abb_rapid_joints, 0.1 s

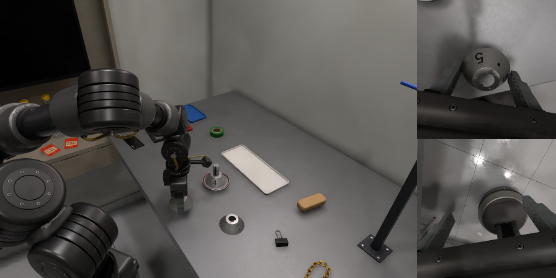R joints 130 -16 -127 76 -49 48 -172, 524 68 184, 0 0 -100, 0 -100 0, 110. L joints 115 -2 123 116 51 10 8, 426 466 35, 0 0 -100, 46 -89 0, 74. Torso joints 608. Camera 745 -49 674, -33 76 -56, 92 40 0
T_ROB_R: MoveAbsJ [129.6,-16.3,-127.4,76.2,-48.5,47.7,-172.3], vmax, fine, tool0;
T_ROB_R: g_MoveTo 110.0;
T_ROB_L: MoveAbsJ [115.4,-2.1,123.4,115.7,50.7,10.1,7.7], vmax, fine, tool0;
T_ROB_L: g_MoveTo 73.7;
Set_torso [607.6];

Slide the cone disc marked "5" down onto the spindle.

T_ROB_R: MoveAbsJ [129.5,-16.5,-127.5,76.0,-48.5,47.8,-172.3], vmax, fine, tool0;
T_ROB_L: MoveAbsJ [120.4,-1.8,121.3,114.9,50.9,16.1,22.2], vmax, fine, tool0;
T_ROB_L: g_MoveTo 70.6;
